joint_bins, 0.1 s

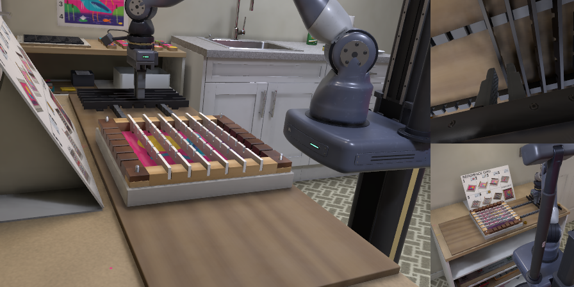R joints 27 50 72 0 59 -31, 532 -240 61, -1 0 -100, 7 -100 0, 16. Torso joints 534. Base. Camera 740 858 329, -35 -87 -34, -94 34 9

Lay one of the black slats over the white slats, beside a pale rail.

128 130 129 129 124 127 37 128 128 128 128
